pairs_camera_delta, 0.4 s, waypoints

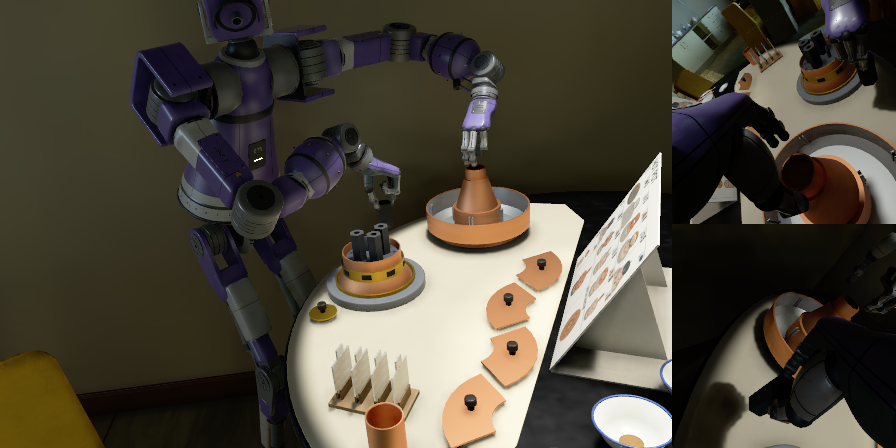R 122 -53 1513, 14 90 40, 87 -31 39, 13, tips 15 26 124, 15 64 125, 6 43 68, -10 40 59. L 347 -171 1519, 13 91 40, 43 -41 80, 65, tips 15 -7 125, 23 -87 125, 6 -87 125, -10 -40 66. Base. Camera 712, -14 -91 -40

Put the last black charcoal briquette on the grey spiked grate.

R: position x=-35 y=-12 z=-84 rotation rx=+1.9 ry=+12.8 rz=+6.0 grip=-13 thumb thumb_x=+2 thumb_y=+19 thumb_z=-6 index index_x=+3 index_y=-19 index_z=-6 middle middle_x=+0 middle_y=+0 middle_z=-3 ring ring_x=+0 ring_y=+1 ring_z=-2 | L: position x=+1 y=-1 z=-1 rotation rx=+0.3 ry=+0.6 rz=+0.0 grip=-1 thumb thumb_x=+0 thumb_y=+0 thumb_z=+0 index index_x=+0 index_y=+1 index_z=+0 middle middle_x=+0 middle_y=+0 middle_z=+0 ring ring_x=+0 ring_y=+0 ring_z=+0 | base forward=+0 left=+0 turn_left=+0.0
